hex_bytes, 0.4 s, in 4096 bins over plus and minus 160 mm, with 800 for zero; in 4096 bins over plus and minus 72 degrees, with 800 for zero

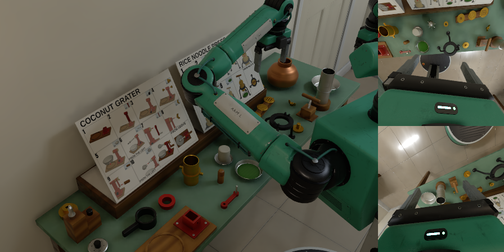R 664 779 1369, 0 100 0, -83 0 -56, 110. L 283 731 1249, 0 100 0, 83 0 56, 110. Base. Camera 1111, 0 63 78, 100 0 0

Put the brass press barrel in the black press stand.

8007FF8018008008000007EF511A0C7FF80B8931CB800800800
